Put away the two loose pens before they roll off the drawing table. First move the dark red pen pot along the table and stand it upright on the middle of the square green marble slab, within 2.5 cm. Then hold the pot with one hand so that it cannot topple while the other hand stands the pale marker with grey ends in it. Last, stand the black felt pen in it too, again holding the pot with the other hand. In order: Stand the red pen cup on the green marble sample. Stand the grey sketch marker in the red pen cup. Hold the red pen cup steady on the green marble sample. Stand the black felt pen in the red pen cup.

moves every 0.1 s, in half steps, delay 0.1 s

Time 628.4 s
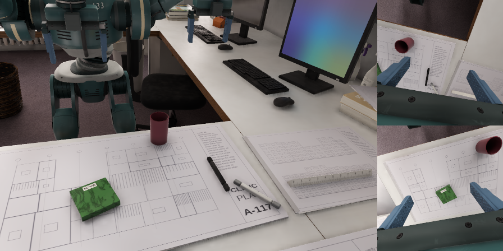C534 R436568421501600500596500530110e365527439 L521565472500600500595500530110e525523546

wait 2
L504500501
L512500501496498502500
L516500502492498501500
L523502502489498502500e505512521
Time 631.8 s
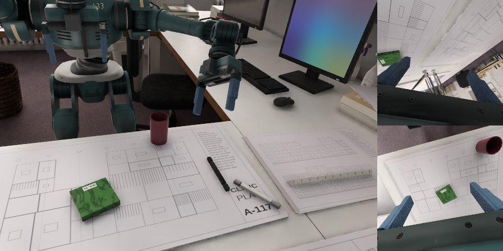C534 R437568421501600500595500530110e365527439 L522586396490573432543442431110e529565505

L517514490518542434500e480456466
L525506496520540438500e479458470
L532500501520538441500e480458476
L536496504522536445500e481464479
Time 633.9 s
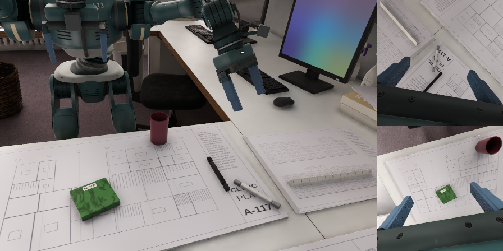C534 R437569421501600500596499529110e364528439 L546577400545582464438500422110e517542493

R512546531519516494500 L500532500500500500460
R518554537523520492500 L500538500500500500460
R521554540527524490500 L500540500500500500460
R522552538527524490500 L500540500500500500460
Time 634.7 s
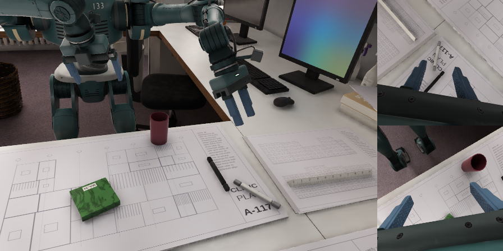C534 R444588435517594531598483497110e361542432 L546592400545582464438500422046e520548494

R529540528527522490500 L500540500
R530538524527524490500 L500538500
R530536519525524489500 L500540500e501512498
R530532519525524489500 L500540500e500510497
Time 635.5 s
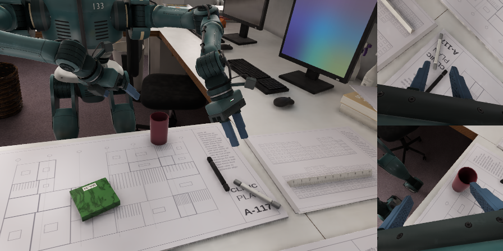C534 R458604445544572553587479456110e359560429 L546610400545582465438500422038e521554493

R530526502526524491500 L500540500
R533526499526524491500 L500540500499500502500
R532524496525524489500 L500540500
R530524492525522489500 L500540500
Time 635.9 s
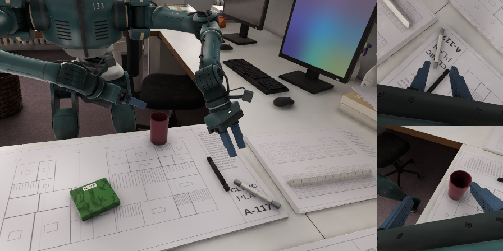C534 R466611445561555557574485435110e359574429 L546620400545582464438500421038e521560492

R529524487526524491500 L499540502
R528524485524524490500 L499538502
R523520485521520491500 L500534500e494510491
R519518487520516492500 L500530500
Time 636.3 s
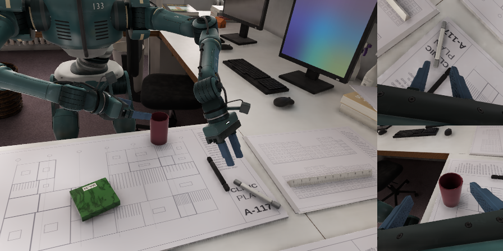C534 R472616442574540554561494421110e359585431 L546628400545582464438500421038e520563491

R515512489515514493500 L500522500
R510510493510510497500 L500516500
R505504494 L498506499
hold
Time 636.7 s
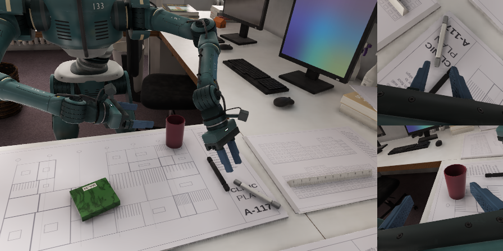C534 R474618440580532551554500416110e359589432 L546632400545582464438500421038e519564490

hold
hold
R514498500501508498500
R532498501501516498500
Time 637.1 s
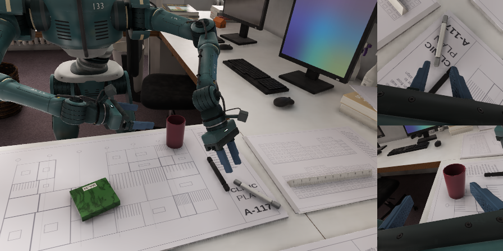C534 R475618439581531550553500415110e359589432 L546633400545582464438500421038e519565490

R548496502500522500500
R558498502497528500500
R565512505497526500500
R566532508500522500500
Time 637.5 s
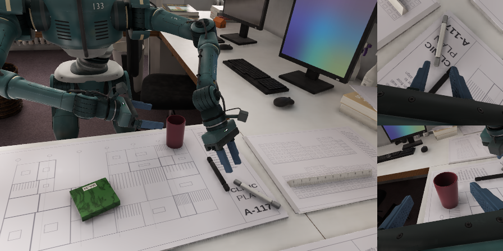C534 R486618440588531535537500407110e363588433 L546633400545582464438500421038e519564490

R561552512
R553560516500504500488
R548552515
R544538514498502499473
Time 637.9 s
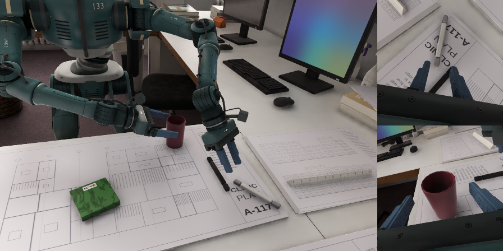C534 R499629443591531529530500405102e375595438 L546633400545582464438500421038e519564490

R536526511
R526516509500500500500
R514508505
hold
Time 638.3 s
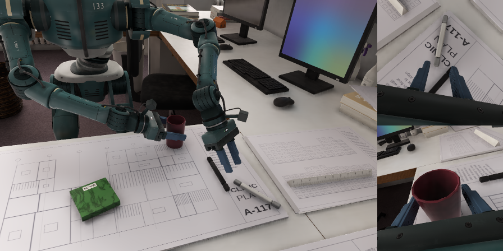C534 R506634445591531529530500405080e385599445 L546633400545582464438500421038e519564490

hold
R500500500500500500477
hold
hold
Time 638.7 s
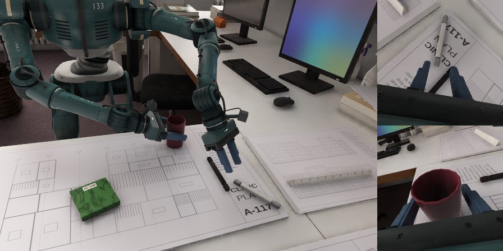C534 R506634445591531528530500405070e385600445 L546633400545582464438500421038e519564490

hold
hold
hold
R500500500500500500493
R500500500500500500504
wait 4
R500478500e498476486
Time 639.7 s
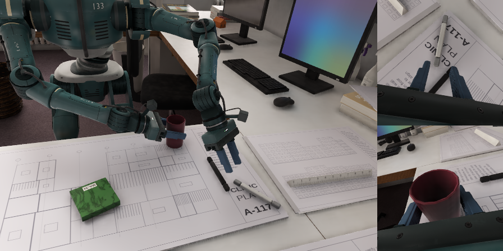C534 R506634445591531529530500405062e385600445 L546633400545582464438500421038e519564490

R498454496e493458475
R485440480499502502500e479454468
R472440460500504500500e466458466
R455456439500506500500
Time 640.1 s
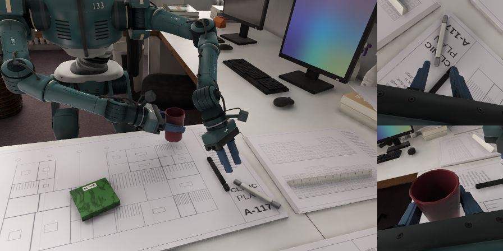C534 R504624442591531527529500404062e383593441 L546633400545582464438500421038e519564490

R443476422500508500500
R436490415501510498500
R436496415501510498500
R436498415500510500500
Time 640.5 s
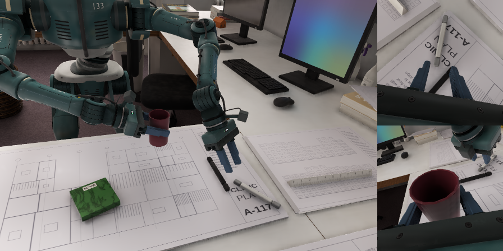C534 R492619426593531521522500403062e371588435 L546633400545582464438500421038e519564490

R437498413500510500500
R435500412500510500500
R436500415500510500500
R436500415500510500500
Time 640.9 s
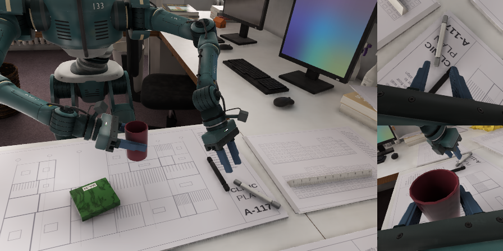C534 R476619404594531514514500401062e359589432 L546633400545582464438500421038e519564490

R437500413500510500500
R437500413500508500500
R437504416500508500500
R445512429500508500500
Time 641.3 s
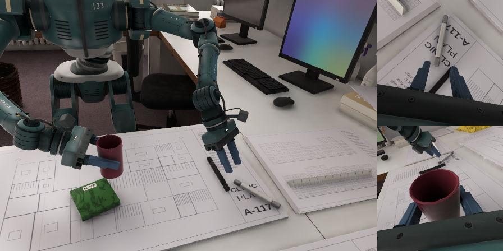C534 R462619385595531507508500400062e356589432 L546633400545582464438500421038e519564490

R456522444500508500500
R477528466
R492532487
R500520497
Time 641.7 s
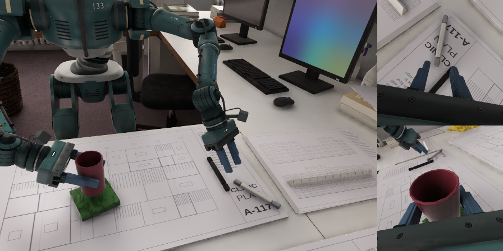C534 R456624377595531504504500400062e358591433 L546633400545582464438500421038e519564490

hold
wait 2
R500502500
R500506500
R500508500
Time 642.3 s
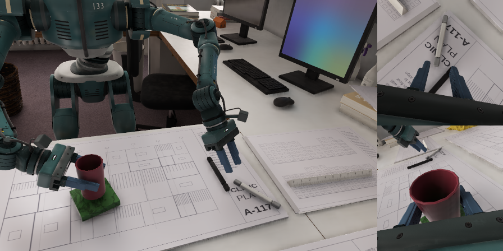C534 R456626377595531504504500400062e360592434 L546633400545582464438500421038e519564490

R500508500
R500508500
R500508500
R500508500
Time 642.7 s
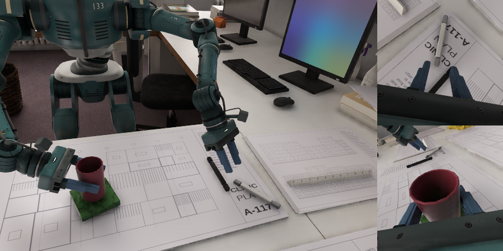C534 R456628377595531504504500400062e361593434 L546633400545582464438500421038e519564490

R500508500
R500508500
R500510500
R500500500
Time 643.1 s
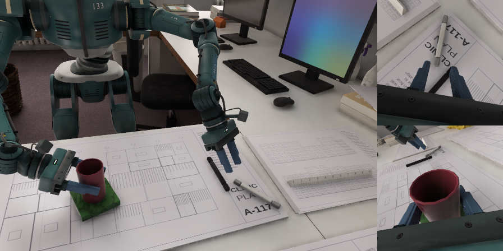C534 R456629377595531504504500400062e362594434 L546632400545582464438500421038e519564490

hold
hold
hold
hold
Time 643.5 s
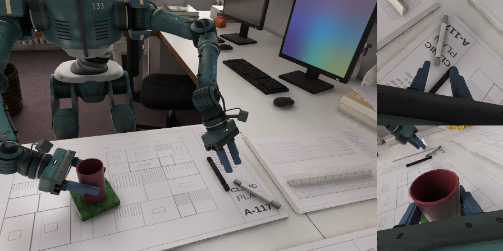C534 R456629377595531504504500400062e362594434 L546633400545582464438500421038e519565490

hold
R500500500500500500513
hold
hold
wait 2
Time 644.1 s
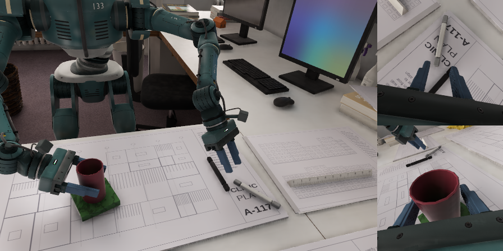C534 R456629377595531504504500400075e362594434 L546633400545582464438500421038e519564490

hold
L513512492
L527526483500498500500
L532538479500496500500
L528544481
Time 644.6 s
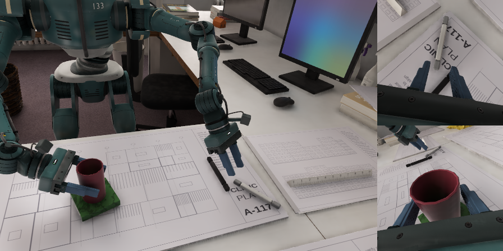C534 R456629377595531504504500400075e362594434 L549635398545582465439500421038e517567488

L518540488
L509532494
L505516496
L501504498
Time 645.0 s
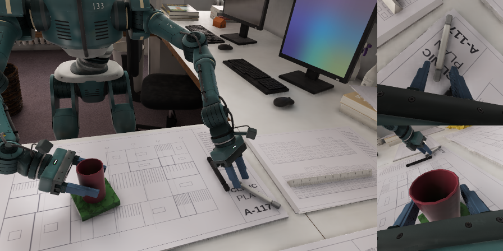C534 R456629377595531504504500400075e362594434 L553643395546582465440500420038e512575483

hold
hold
hold
L500504500
L500508500
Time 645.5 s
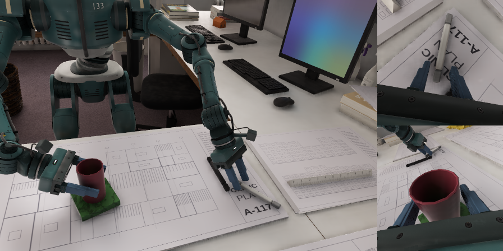C534 R456629377595531504504500400075e362594434 L553644395546582465439499420038e512575483

L500510500
L500510500
L500510500
L500500500
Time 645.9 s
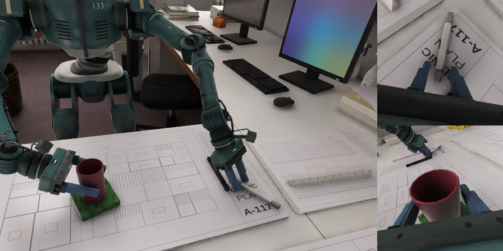C534 R456629377595531504504500400075e362594434 L553645395546582465439499420038e511577483

hold
hold
hold
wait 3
L500498500500500500462
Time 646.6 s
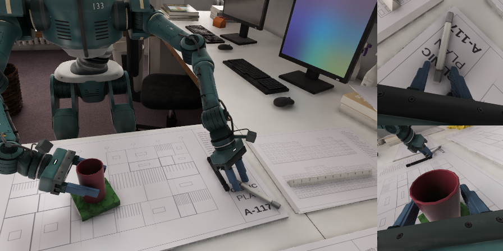C534 R456629377595531504504500400075e362594434 L553645395546582465439499420038e511576483

hold
hold
hold
hold
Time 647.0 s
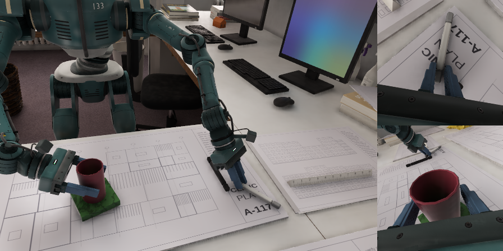C534 R456629377595531504504500400075e362594434 L553645395546582465439499420014e511576483

hold
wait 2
L496478502500498503500
L488454506500494507500
L475440514498486516500
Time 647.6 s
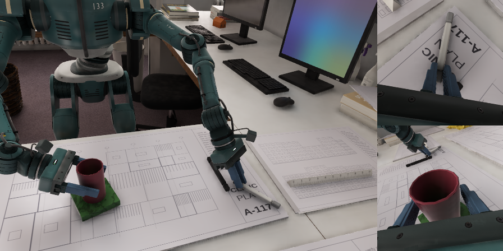C534 R456630377595531504504500400075e362594434 L553644395545582465440499420013e512575483

L459440520500480524500
L452448522499478529500
L449458523499478529500
L447466519499478529500
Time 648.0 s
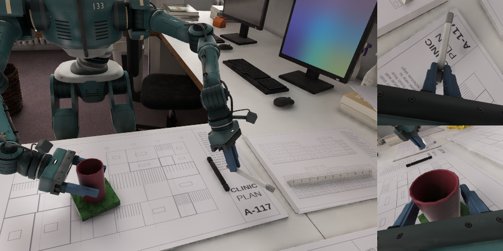C534 R456629377595531504504500400075e362594434 L544630399534589470454488412013e519565489

L444468516499478529500e509476511
L443468514499478529500
L443470514499478529500
L443472511499478529500
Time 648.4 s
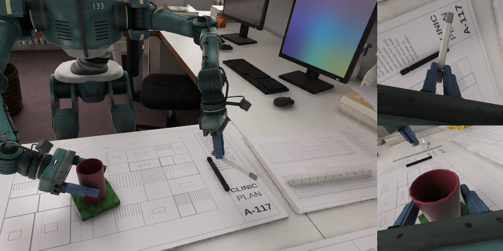C534 R456629377595531504504500400075e362594434 L533624402521594473470479407013e520562491

L440470508499478529500
L438468505499478529500
L439468503497478528500
L440468501497478528500
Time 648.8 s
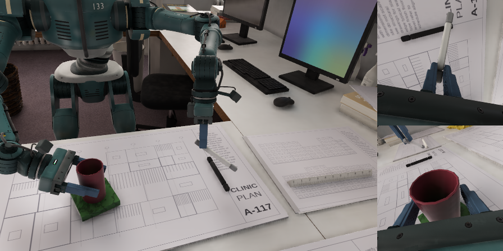C534 R456629377595531504504500400075e362594434 L519617404504596474491474404013e522560493

L440466498498478530500e500486503
L437466495498478530500e498488496
R500500500500500500481 L436464493499478529500
L435464491499478529500
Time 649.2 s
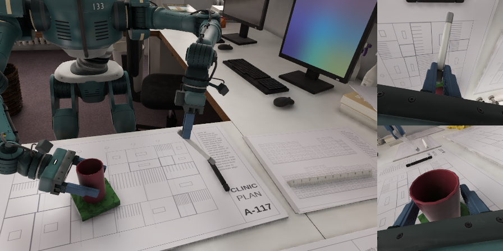C534 R456629377595531504504500400075e362594434 L506610404488595471513473405013e522558494

L436464486497478528500
L437462485497478528500
L437460482497478528500
L436460479498478530500e491492489
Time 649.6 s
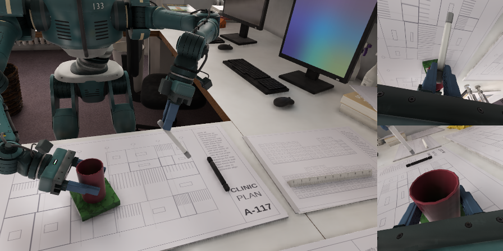C534 R456629377595531504504500400062e362594434 L492602401474590467535477409013e521558493

R500500500500500500493 L436460476498480530500
R500500500500500500504 L437458472497478528500
L436460466497478528500
L432460461497478528500
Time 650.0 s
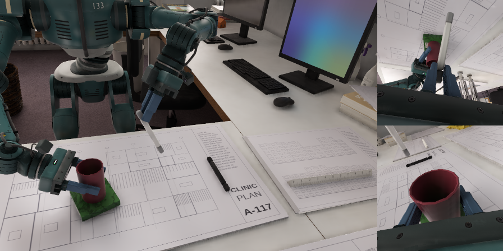C534 R456629377595531504504500400062e362593434 L476592395459582459556486418013e517556488

L431462455497478528500e471494469
L427466448497480528500e463492466
L426472439497482525500
L433486442499486519500
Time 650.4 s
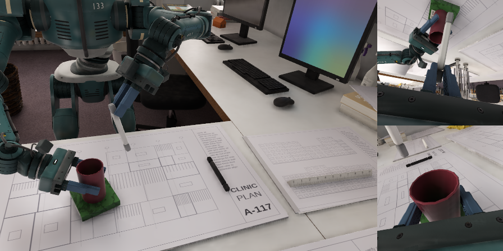C534 R456629377595531504504500400062e362594434 L463584386451573451568497427013e512555483

L445498450499490512500
L459504461498494506500
L472504470
L486504485
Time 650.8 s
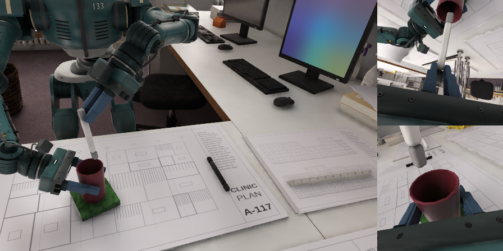C534 R456629377595531504504500400062e362594434 L450583374448567447574503433013e499557473

L495502497500500500500
hold
L502500501
hold
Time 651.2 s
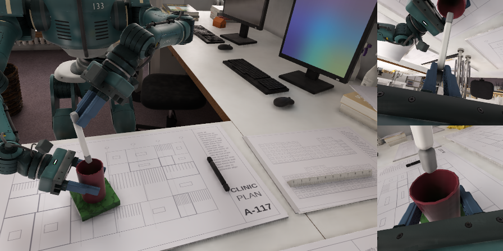C534 R456629377595531504504500400062e362594434 L449583373448567447574503433013e498557473

hold
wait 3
L497516500
L493536500
L494564498e503530500
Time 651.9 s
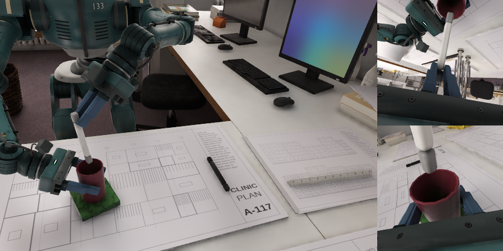C534 R456629377595531504504500400062e362594434 L449584373448567447574503433013e499558473

L497584498e503540500
L497586498e500540500
L497574498e497538500
L498554499e497528500
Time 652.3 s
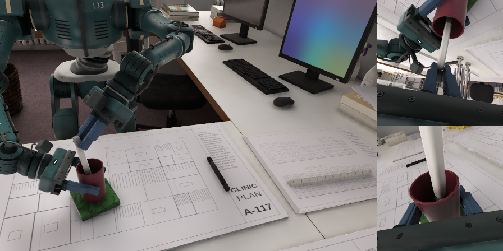C534 R456629377595531504504500400062e362593434 L448603372448567447574503433013e499568473

L500538500e499518502
L500520500
hold
hold
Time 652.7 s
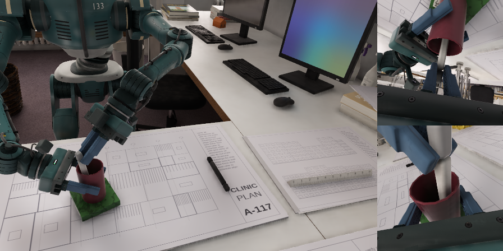C534 R456629377595531504504500400062e362594434 L447610372448567447574503433013e498570473

hold
L500502500
L500506500
L500508500
L500508500
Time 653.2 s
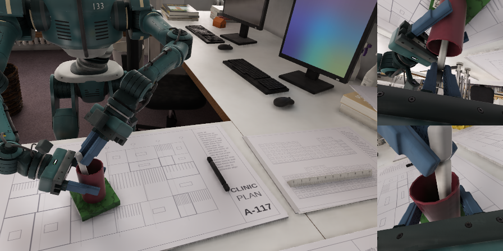C534 R456629377595531504504500400062e362594434 L447611372448567447574503433013e498571473

L500510500
L500510500
L500500500
hold
